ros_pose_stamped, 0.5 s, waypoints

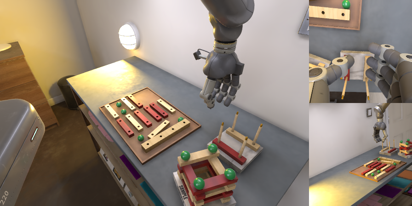R 650 251 163, 1 0 -100, 90 44 1, 24, tips 0 -25 176, 30 23 178, 0 23 178, -30 23 178. Base. Camera 366 -195 531, 12 79 -60, 98 -20 -6
pose: {position: {x: 0.6498, y: 0.2511, z: 0.1629}, orientation: {x: 0.529, y: 0.849, z: 0.005, w: 0.005}}
gripper: {position: 0.0241}
thumb: {thumb_x: 0.0000, thumb_y: -0.0248, thumb_z: 0.1759}
index: {index_x: 0.0303, index_y: 0.0230, index_z: 0.1780}
middle: {middle_x: 0.0000, middle_y: 0.0226, middle_z: 0.1781}
ring: {ring_x: -0.0303, ring_y: 0.0229, ring_z: 0.1782}
base: {forward: 0.0000, left: 0.0000, turn_left: 0.000}

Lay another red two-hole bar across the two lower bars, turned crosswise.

pose: {position: {x: 0.5187, y: 0.3909, z: 0.1286}, orientation: {x: 0.537, y: 0.844, z: 0.002, w: 0.002}}
thumb: {thumb_x: 0.0000, thumb_y: -0.0250, thumb_z: 0.1759}
index: {index_x: 0.0303, index_y: 0.0231, index_z: 0.1779}
middle: {middle_x: 0.0000, middle_y: 0.0227, middle_z: 0.1780}
ring: {ring_x: -0.0303, ring_y: 0.0221, ring_z: 0.1781}
